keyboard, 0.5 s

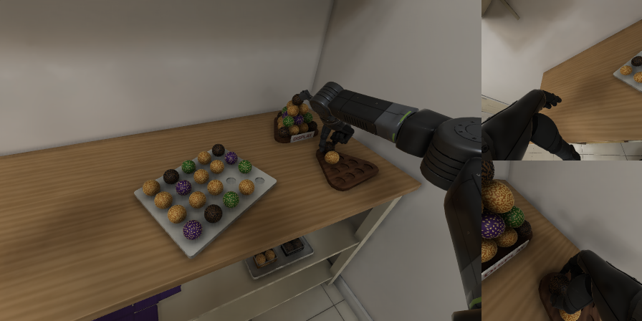R 324 409 593, 0 100 0, 87 0 49, 25, tips 15 18 125, 15 72 126, 6 45 63, -10 43 56, -22 42 51. L -339 210 97, 0 100 0, 68 0 -73, 96, tips 15 12 123, 21 -106 124, 4 -106 125, -13 -107 122, -28 -104 102. Base. Head -15 33. Camera 452, 2 63 77, 100 -3 0

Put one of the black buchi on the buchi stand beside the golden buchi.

R> f7 s2 thumb 0 -10 1 index -1 10 2
